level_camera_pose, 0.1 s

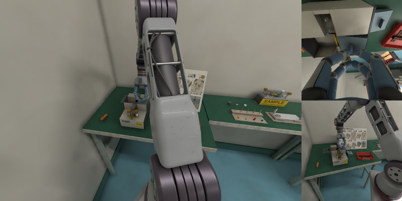R -60 439 598, -4 89 -45, 98 -5 -19, 0, tips 18 -8 146, 18 9 146, -18 5 145, -18 -5 145. Base. Head -50 37. Camera 1388, 0 60 80, 100 0 0
R485610400496589455598495481000t500500500i500500500m500500500r500500500 B500500500 E500500

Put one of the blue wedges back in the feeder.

R485611400496589455598495481000t500516492i500477488m500479489r500521488
